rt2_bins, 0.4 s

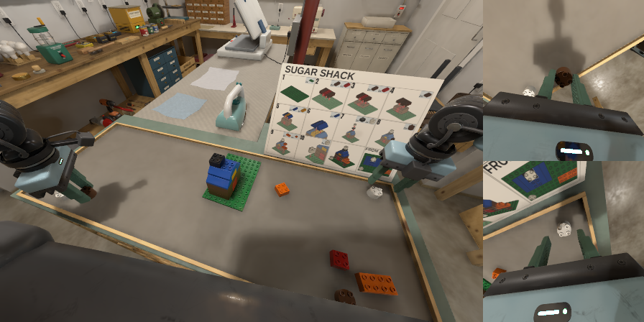R 496 -335 67, 0 0 -100, -28 -96 0, 52. L 326 443 82, 0 0 -100, -83 -55 0, 31. Base. Head 10 49. Camera 185 13 443, 65 11 -75, 17 -99 0

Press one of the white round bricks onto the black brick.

0 128 127 119 128 128 128 135 128 128 128 128 128 128 255 128 128 128 128 128
